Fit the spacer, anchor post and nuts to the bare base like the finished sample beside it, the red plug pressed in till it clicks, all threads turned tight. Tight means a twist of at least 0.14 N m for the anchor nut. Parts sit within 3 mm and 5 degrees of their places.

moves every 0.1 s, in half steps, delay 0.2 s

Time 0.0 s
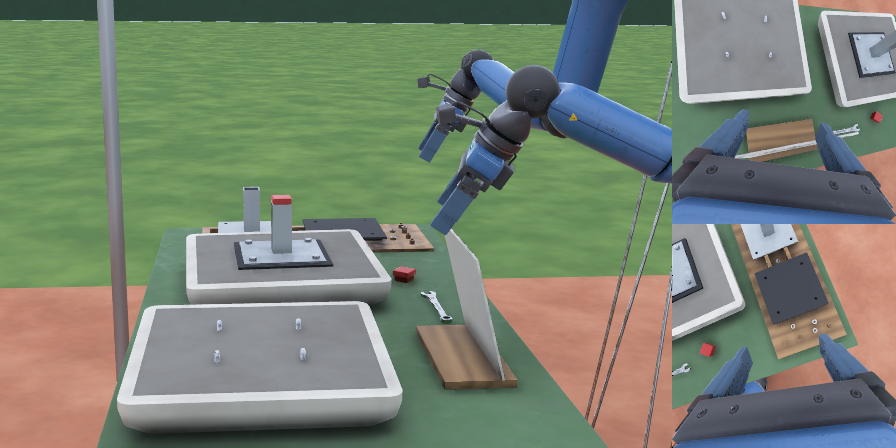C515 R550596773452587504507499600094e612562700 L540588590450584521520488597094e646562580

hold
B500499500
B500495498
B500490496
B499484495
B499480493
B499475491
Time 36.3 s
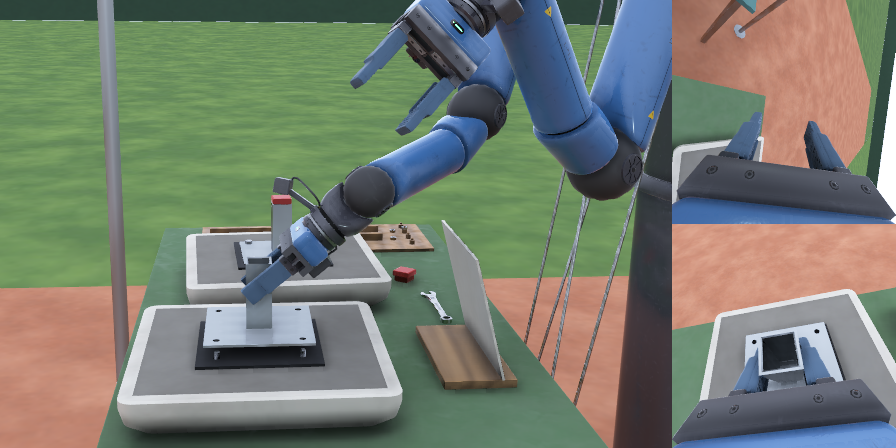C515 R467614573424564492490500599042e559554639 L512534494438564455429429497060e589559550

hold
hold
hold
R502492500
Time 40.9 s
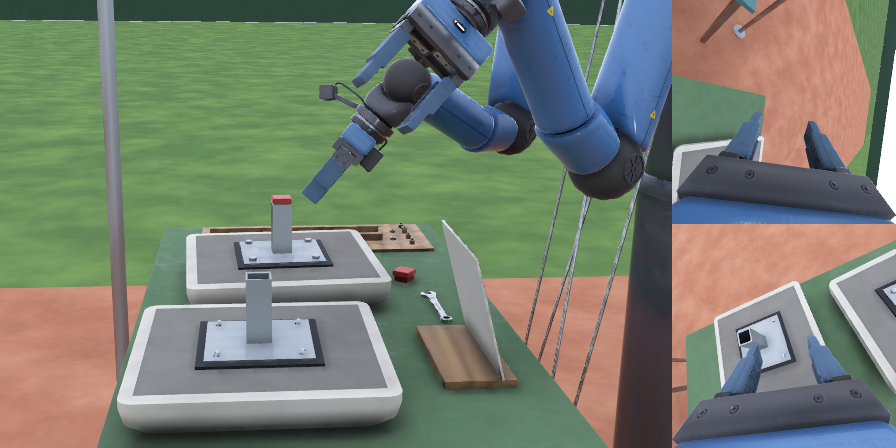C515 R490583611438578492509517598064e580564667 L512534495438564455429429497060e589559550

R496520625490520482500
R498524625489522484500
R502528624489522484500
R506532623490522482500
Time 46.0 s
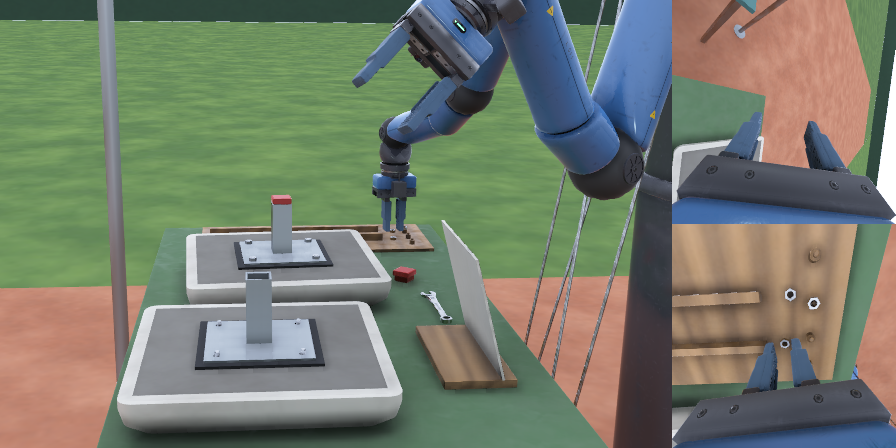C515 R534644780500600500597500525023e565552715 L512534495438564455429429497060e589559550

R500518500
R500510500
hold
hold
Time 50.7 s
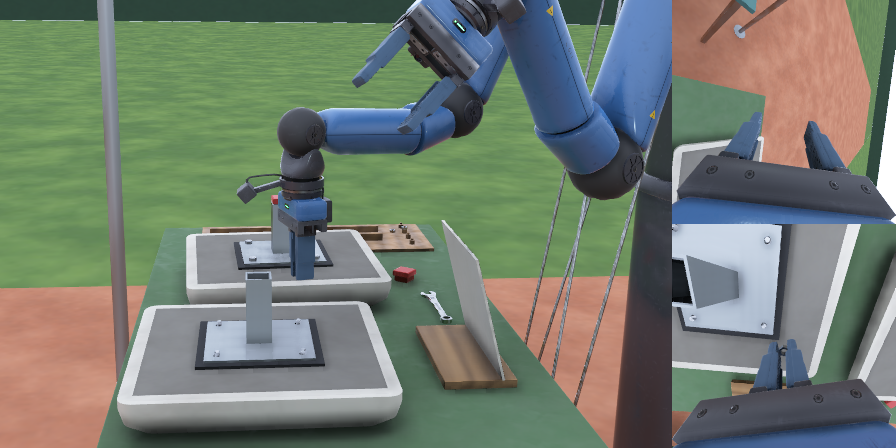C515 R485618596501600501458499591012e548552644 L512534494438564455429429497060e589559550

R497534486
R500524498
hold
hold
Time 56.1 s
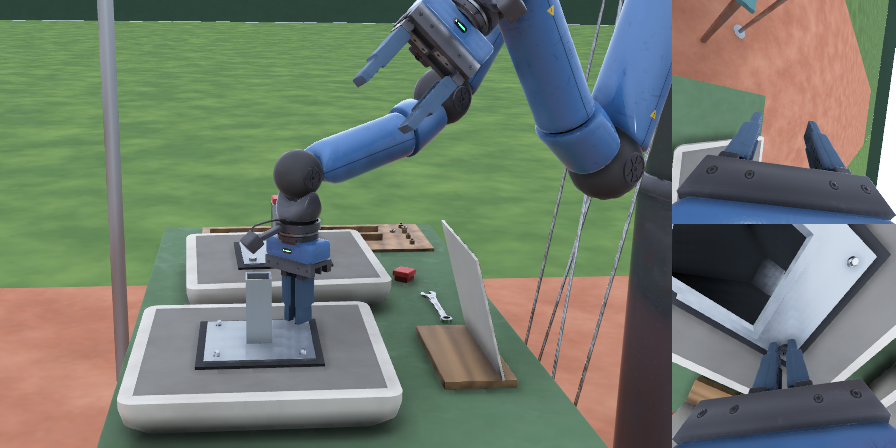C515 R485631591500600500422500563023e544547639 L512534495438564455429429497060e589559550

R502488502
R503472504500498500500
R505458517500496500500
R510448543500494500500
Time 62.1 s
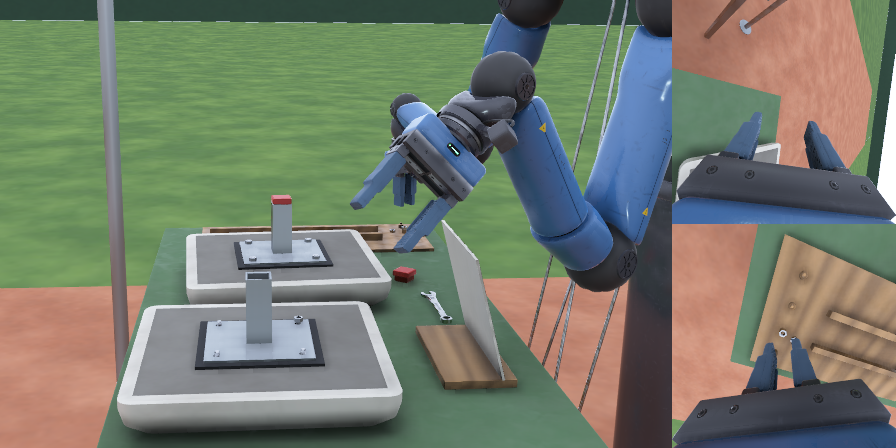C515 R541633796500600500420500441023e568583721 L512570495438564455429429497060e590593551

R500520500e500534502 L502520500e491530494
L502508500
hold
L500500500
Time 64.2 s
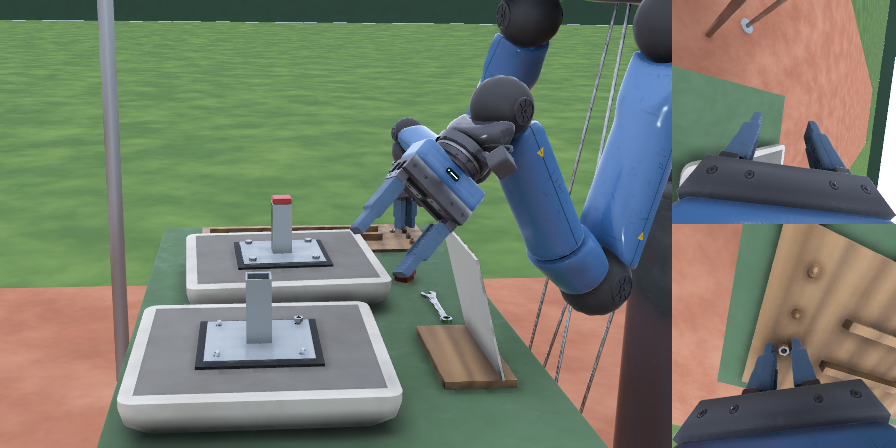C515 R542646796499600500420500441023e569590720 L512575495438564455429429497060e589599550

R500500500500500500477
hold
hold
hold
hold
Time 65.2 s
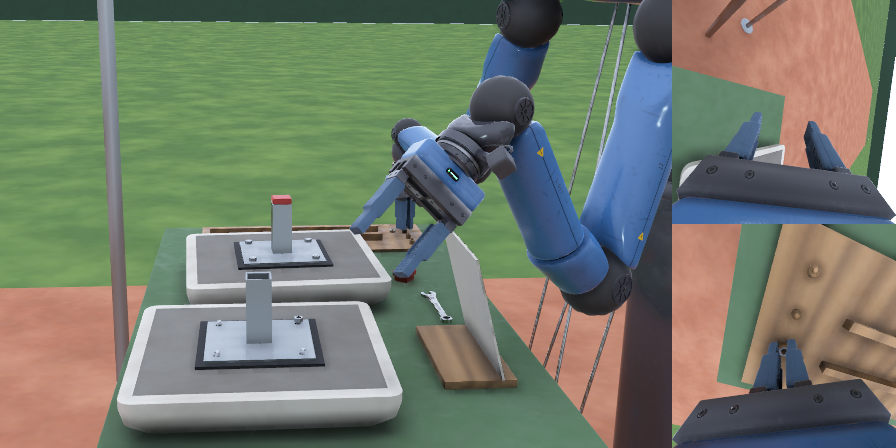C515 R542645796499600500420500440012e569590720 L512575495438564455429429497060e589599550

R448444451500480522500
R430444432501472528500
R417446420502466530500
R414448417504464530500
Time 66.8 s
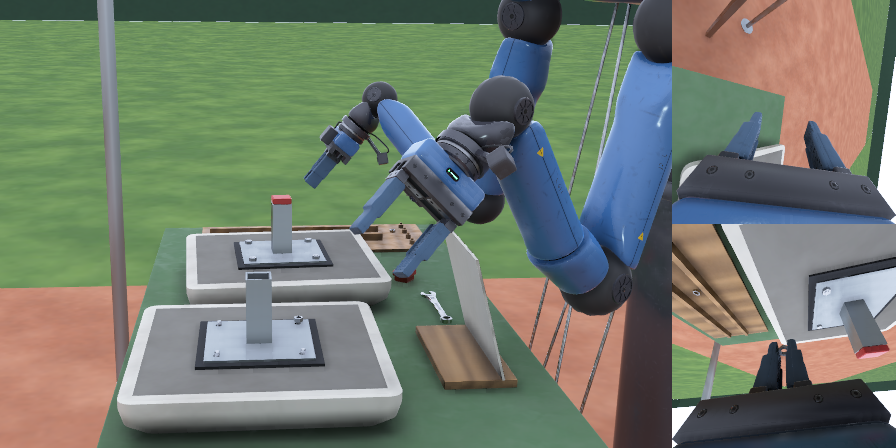C515 R481603728434575495520512403012e570603686 L512575495438564455429429497060e589599550

R435462399542458516500
R439462398544458516500
R441462397545458514500
R445464397547458511500
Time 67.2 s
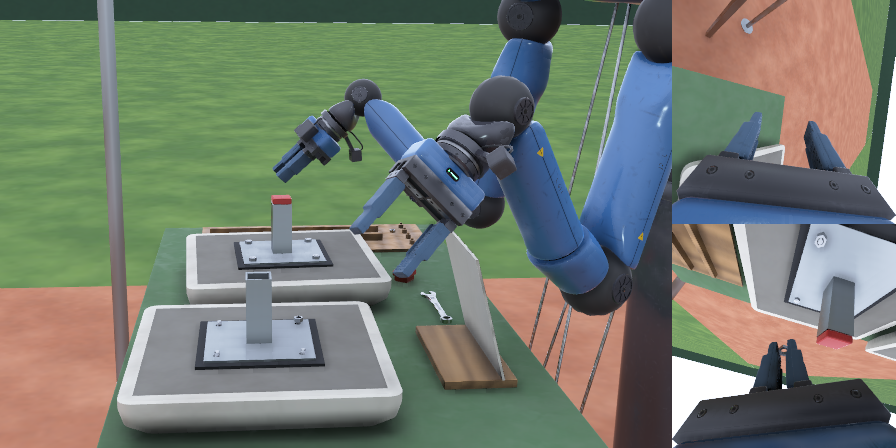C515 R467595706426567495545544423012e568603681 L512575495438564455429429497060e589599550

R449466394549458509500
R451468393549458509500
R454468391548460507500
R458468390550460505500
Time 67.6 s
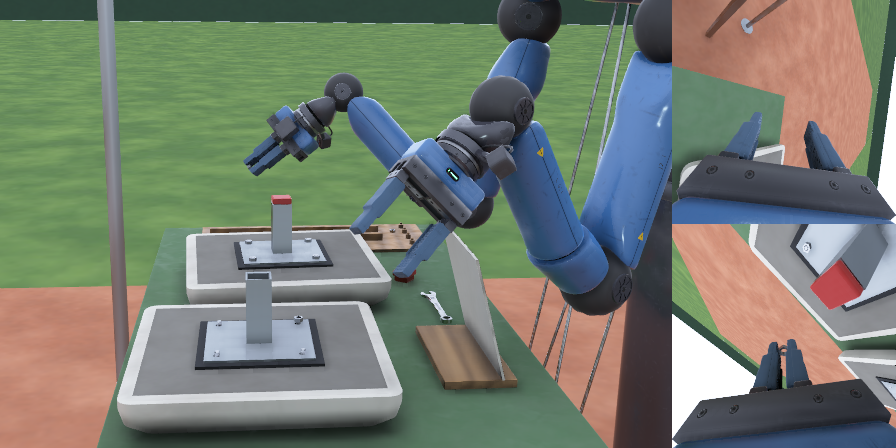C515 R455587683422563494560570462012e560601676 L512575495438564455429429497060e589599550

R462470387551458500500
R468472386551458498500
R473474385548458497500
R479476384548458495500
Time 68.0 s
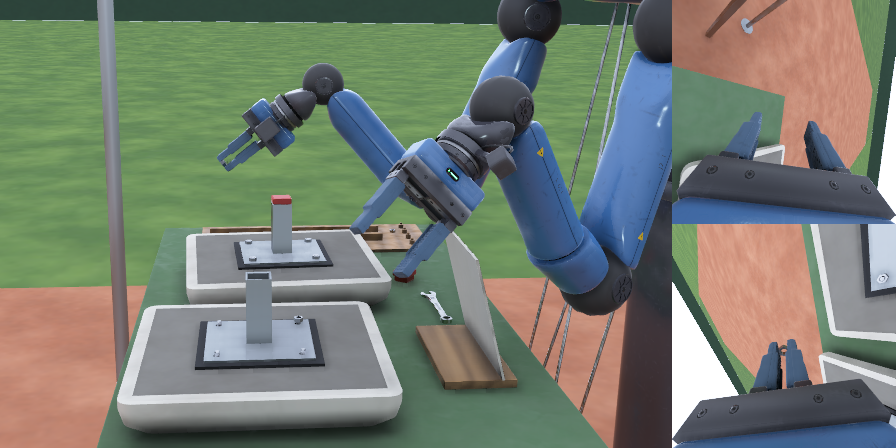C515 R446581658423563494563577511012e548597667 L512575495438564455429429497060e589599550

R485478383547458493500
R493482381547456491500
R501486380545454489500
R509490378542454488500
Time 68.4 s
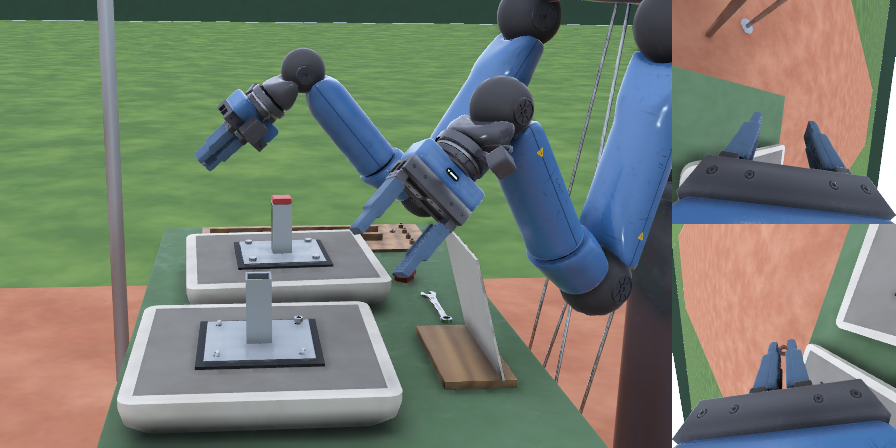C515 R441576632428569495555562557012e537589653 L512575495438564455429429497060e589599550

R519494380540456486500
R532500382538454484500
R543508386537454481500
R554516392535454479500
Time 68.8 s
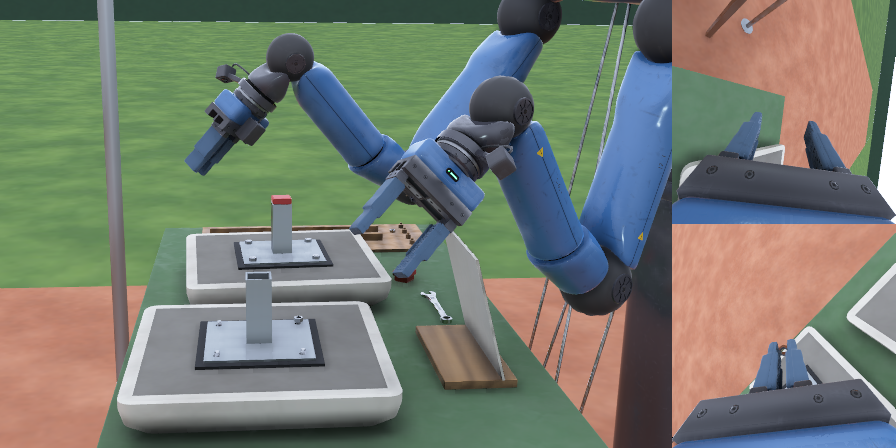C515 R444574605437578495534533588012e533580638 L512575495438564455429429497060e589599550

R566524398530454478500
R573534406526454477500
R580546417522454475500
R585558426519456474500
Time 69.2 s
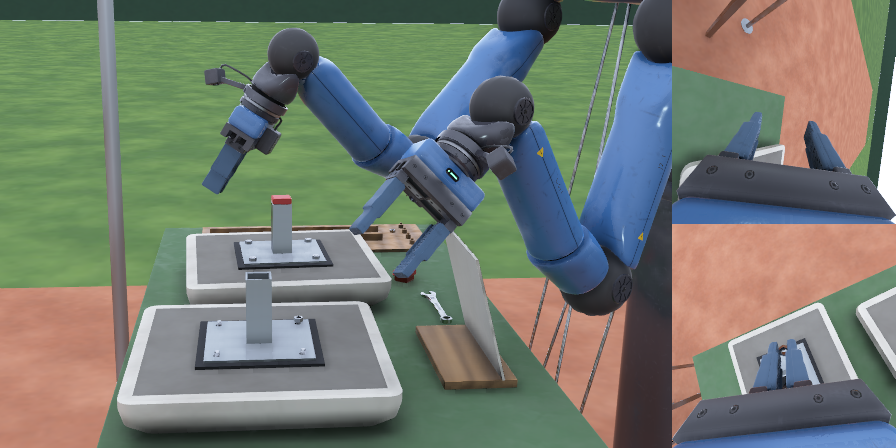C515 R457579581452588497503505600012e535573626 L512575494438564455429429497060e589599550

R586570438517458472500
R582582451515460471500
R574594463512460469500
R562602474508462470500
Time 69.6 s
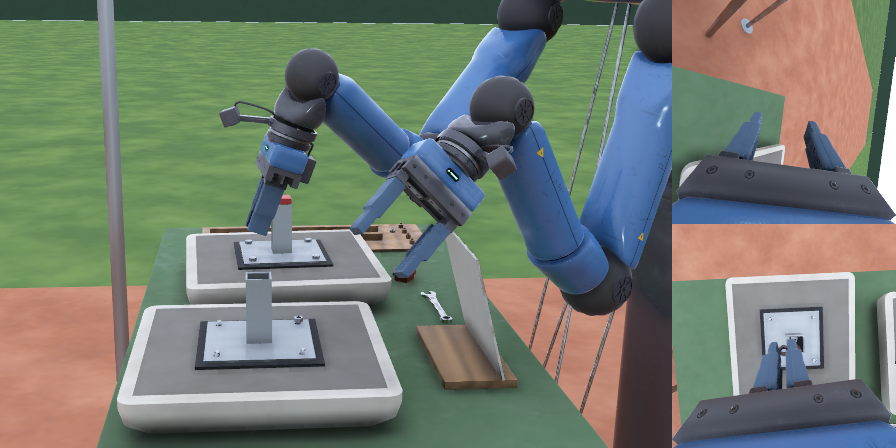C515 R476593566471596498469493595012e540573620 L512575494438564455429429497060e589599550

R548602483504468471500
R531596492503474475500
R516576497500484482500
R506550499500492492500
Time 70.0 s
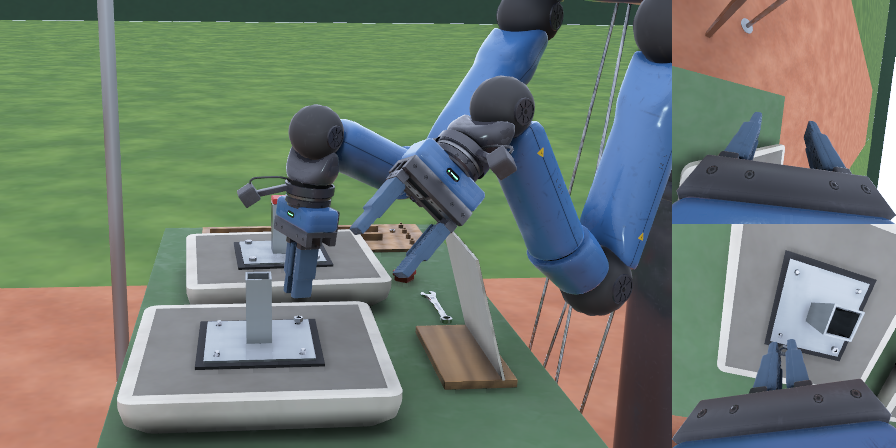C515 R488615561494600500444497583012e542574621 L512575494438564455429429497060e589599550

R500524500
R500508500
hold
hold
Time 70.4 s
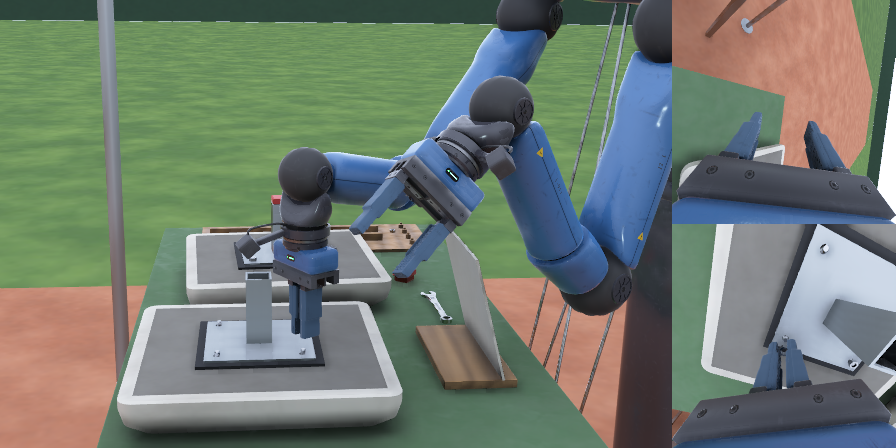C515 R489625560500600500439500579012e541574621 L512575494438564455429429497060e589599550

hold
R498506502
R498514502
R498518502
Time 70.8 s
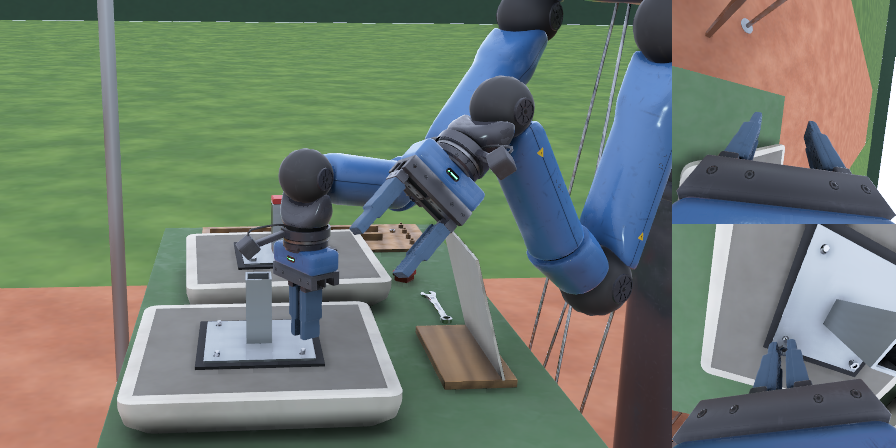C515 R489625560500600500439500579012e541574621 L512575494438564455429429497060e589599550

R496518501
R496512501
R500506500
R500504500
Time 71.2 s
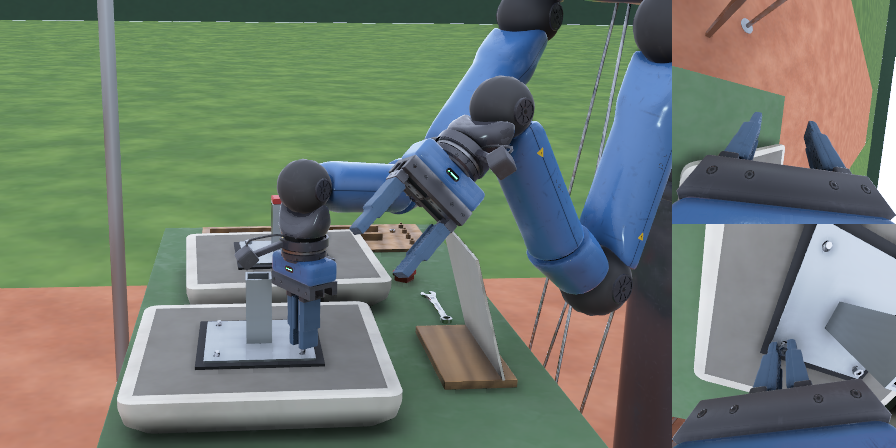C515 R489629561500600500439500579012e541574621 L512575495438564455429429497060e589599550

R500506502
R500506502
R500506500500508498500
R500502502500548498500
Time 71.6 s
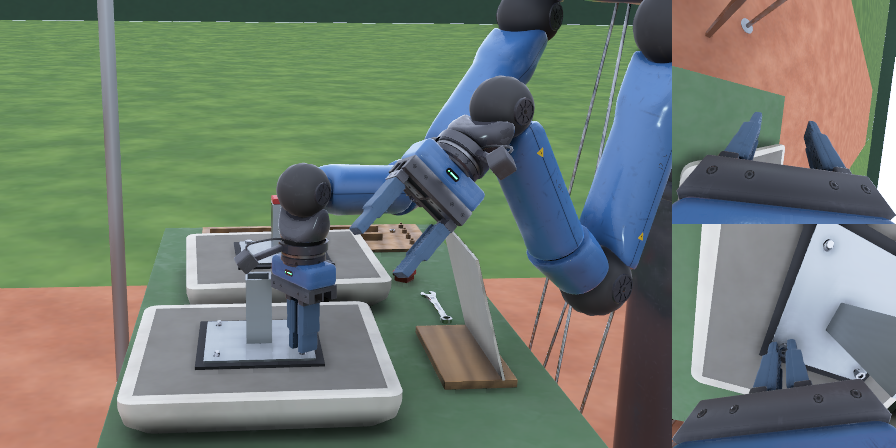C515 R489631561500600500439500579012e541574621 L512575494438564455429429497060e589599550

R500502502500588500500
R500502502500606500500
R500502500500610500500
R500502500500610500500
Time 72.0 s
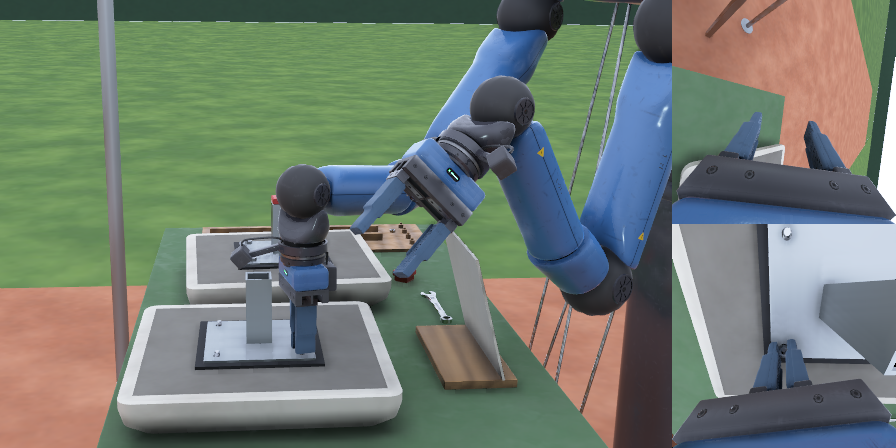C515 R489631561500600500490500599012e541574621 L512575494438564455429429497060e589599550

R500502500500610500500
R500502500500610500500
R500502500500612500500
R500502500502612500500
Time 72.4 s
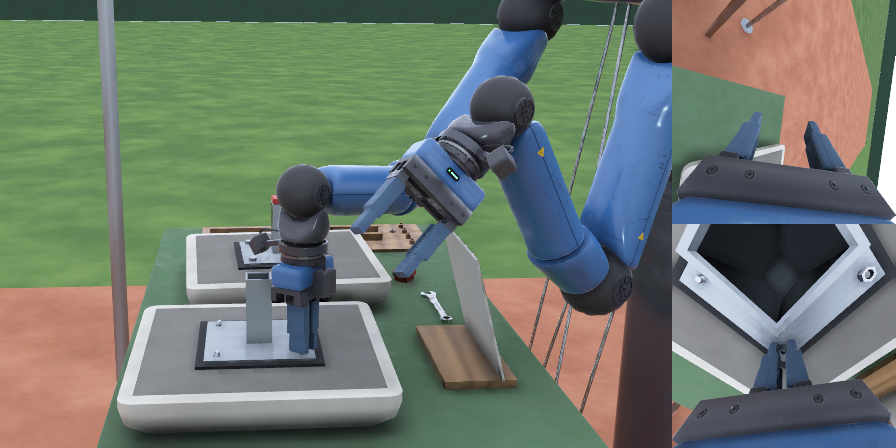C515 R489631561500600500567500574012e541574621 L512575495438564455429429497060e589599550

R500502500500610500500
R500502500500610500500
R500502500500610498500
R500502500500610498500
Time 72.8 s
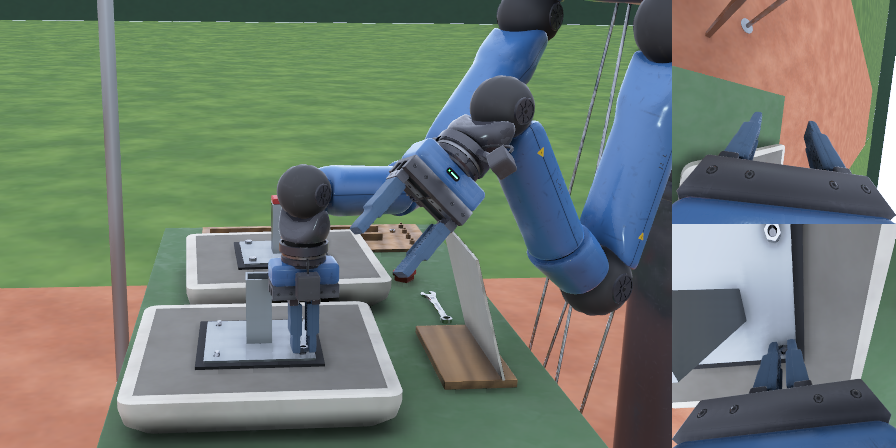C515 R489631561500600500600500499012e541574621 L512575495438564455429429497060e589599550

R500502500500610500500
R500502500500610500500
R500502500500610498500
R500502500500610500500
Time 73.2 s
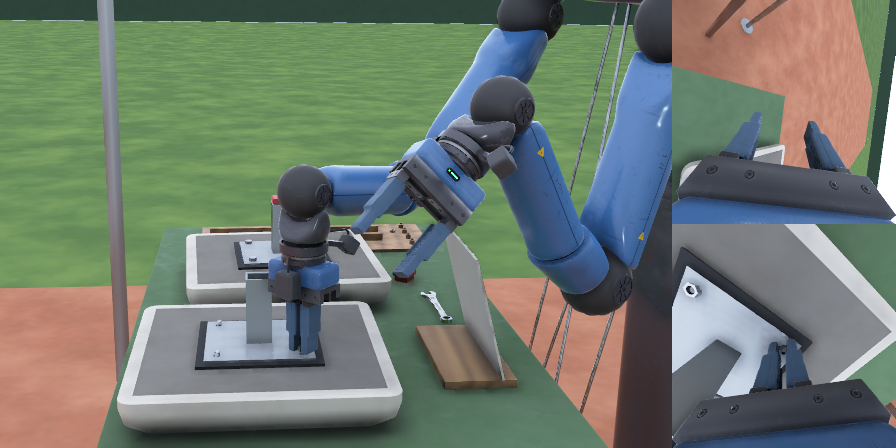C515 R489631561500600500566500425012e541574621 L512575495438564455429429497060e589599550

R500502500500610500500
R500502500500610500500
R500502500500610500500
R500502500500610500500
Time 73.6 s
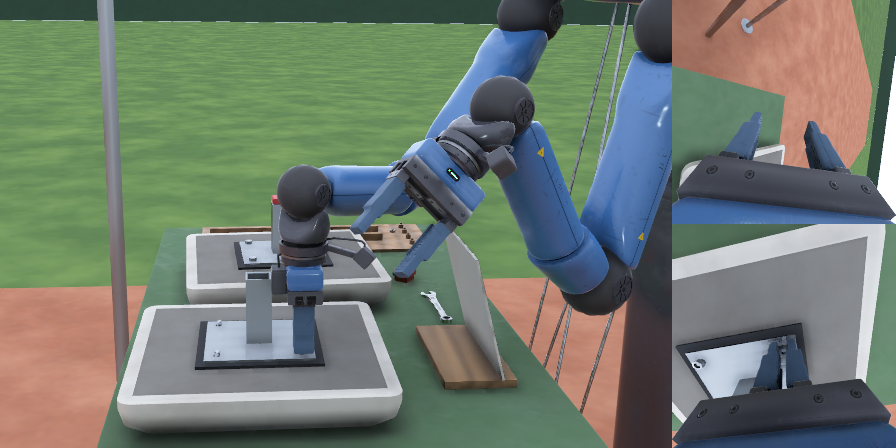C515 R489631561500600500489500401012e541574621 L512575495438564455429429497060e589599550

R500502500500612500500
R500502500500612500500
R500502502500610500500
R500502502500610500500
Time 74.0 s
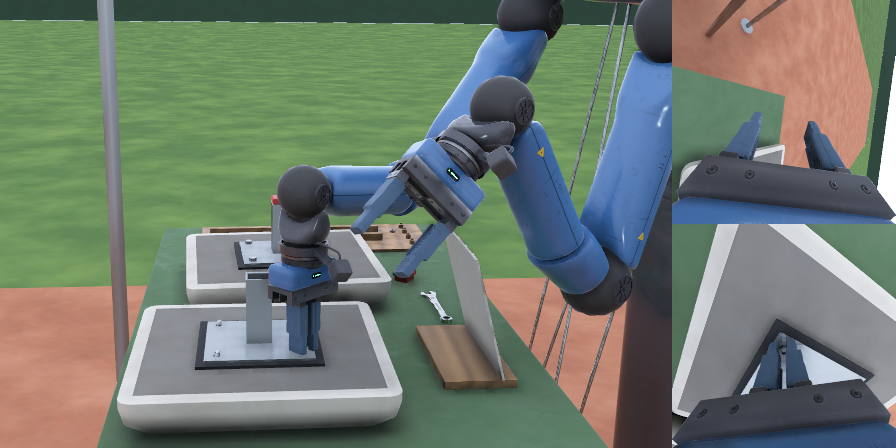C515 R489631561500600500418500442012e541574621 L512575495438564455429429497060e589599550

R500504502500610498500
R500504502500610500500
R500504502500602500500
R500502502500564500500
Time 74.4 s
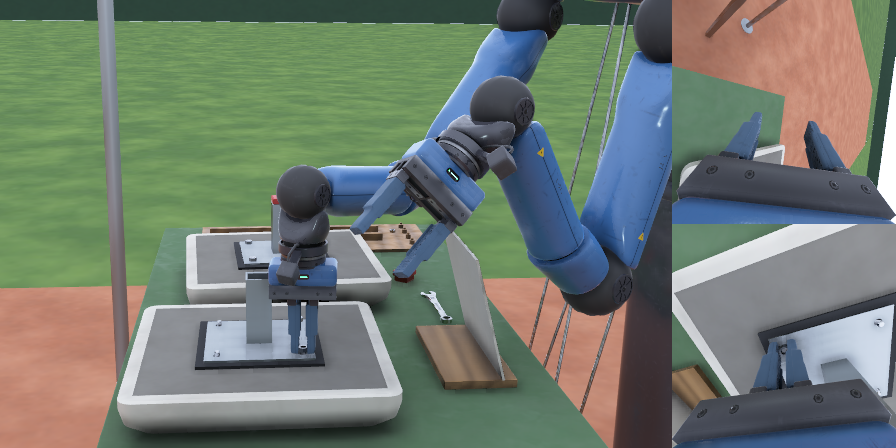C515 R489631561500600500402500522012e541574621 L512575494438564455429429497060e589599550

R500502502502522500500
hold
hold
R500502502500500500511
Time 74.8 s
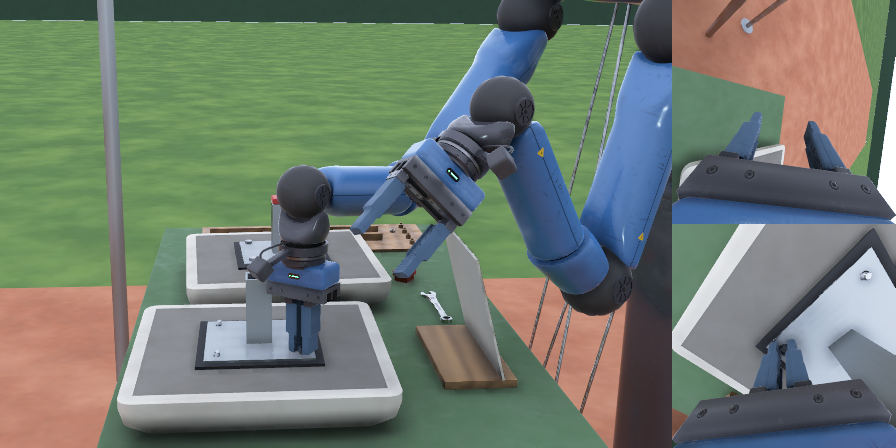C515 R489631561500600500413500549012e541574621 L512575494438564455429429497060e589599550

hold
hold
hold
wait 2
R500496500
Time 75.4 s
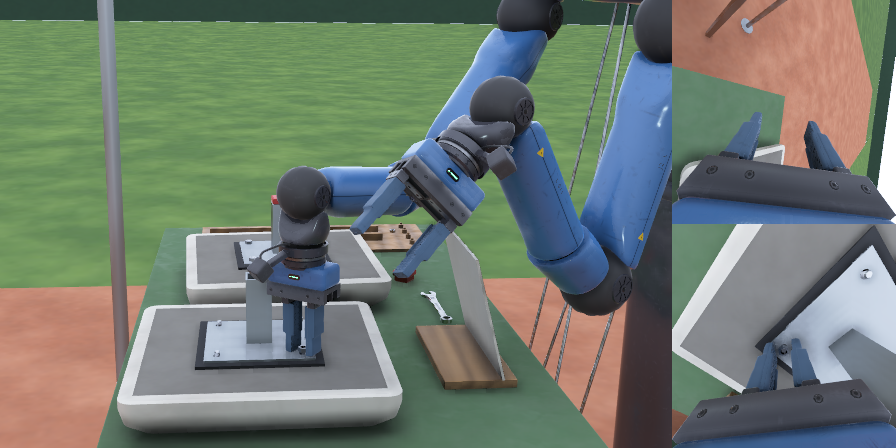C515 R489631561500600500413500549023e541574622 L512575495438564455429429497060e589599550

R500478500500498502500
R498454500501498506500
R491422504505494517500
R480398510507492527500
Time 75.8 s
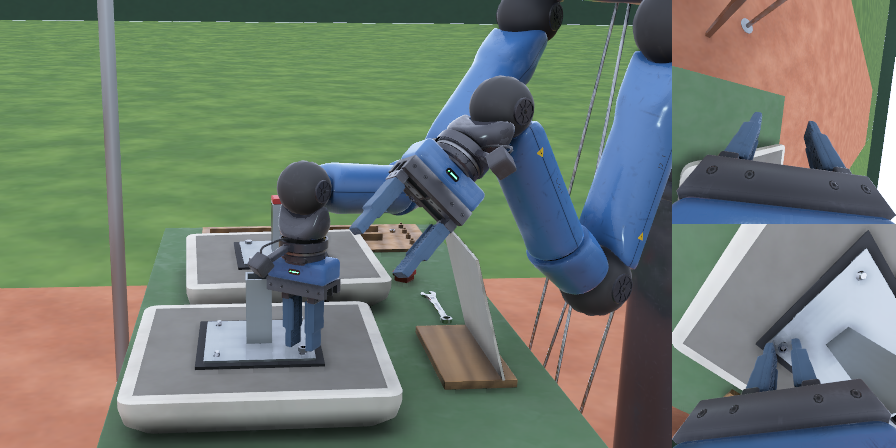C515 R488626561498600500412498548023e541575621 L512575494438564455429429497060e589599550

R469384518508490533500
R458384526511488535500
R448388535512488532500
R439394544512488532500
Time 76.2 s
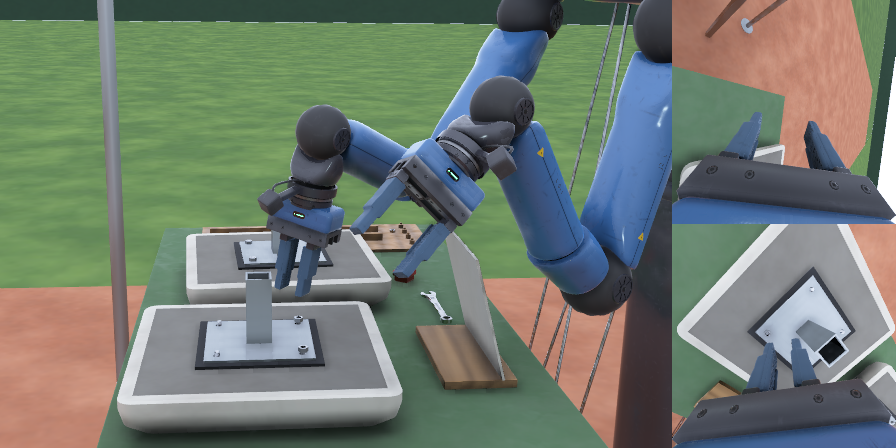C515 R482603565475597505412475541023e543575620 L512575494438564455429429497060e589599550

R431404554514488530500
R425414564514488530500
R422424572516486528500
R422434580516486528500
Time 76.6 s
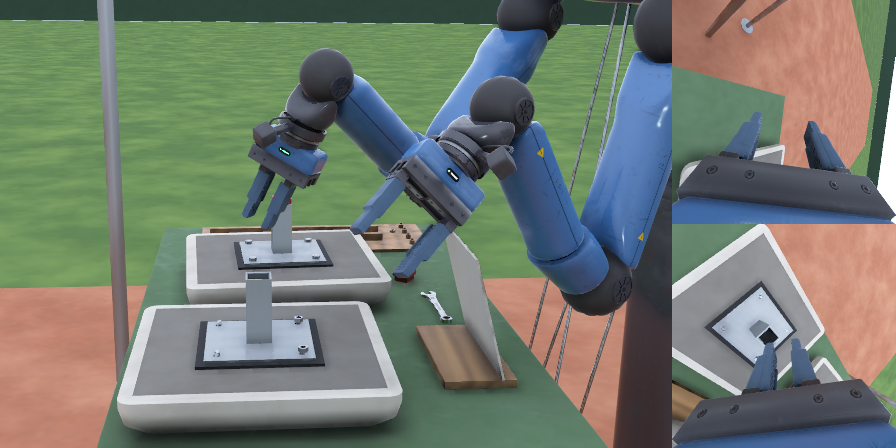C515 R467581576453587510417452529023e540573621 L512575494438564455429429497060e589599550

R424446588517488525500
R425458594517488525500
R430468599519486523500
R437476606518486521500
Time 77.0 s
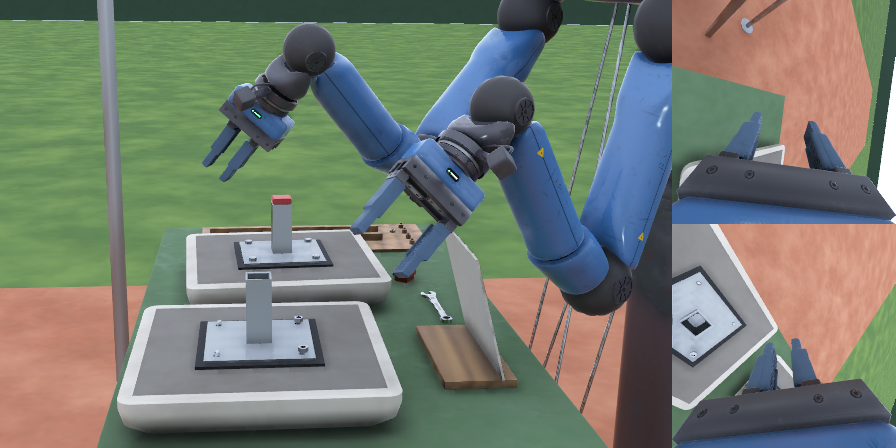C515 R450569595435575515426434514023e535575628 L512575494438564455429429497060e589599550

R444486611518486519500
R453496615520488517500
R464506617521488514500
R474512619521488512500
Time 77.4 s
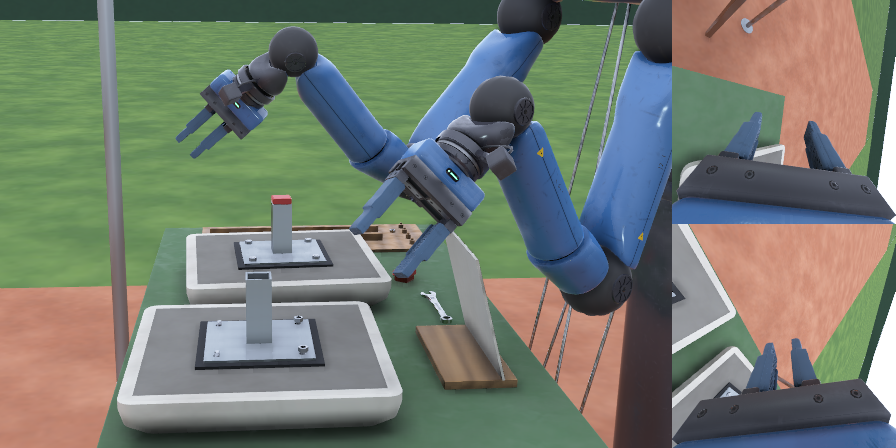C515 R437566619424563517436423496023e533581641 L512575495438564455429429497060e589599550

R485520619520488508500
R495524619520488506500
R507530617520488506500
R514534615519490504500
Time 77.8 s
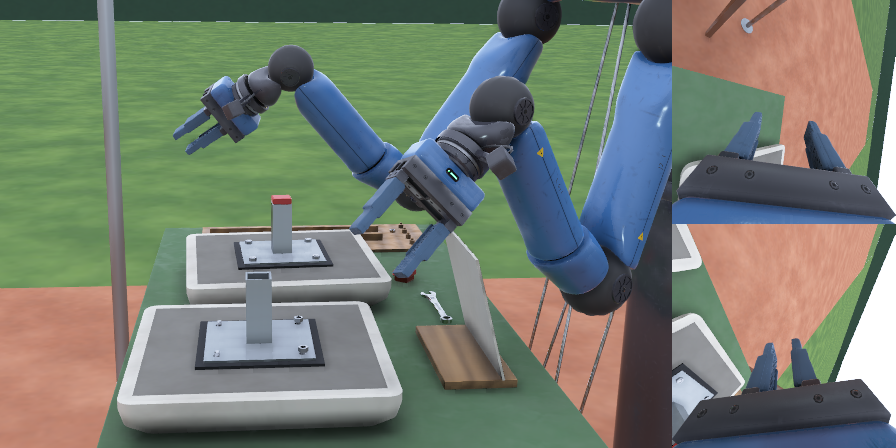C515 R433570646418554518443421478023e538590656 L512575495438564455429429497060e589599550

R524538613518490500500
R532540612520488498500
R540542608520488496500
R545544605519490492500
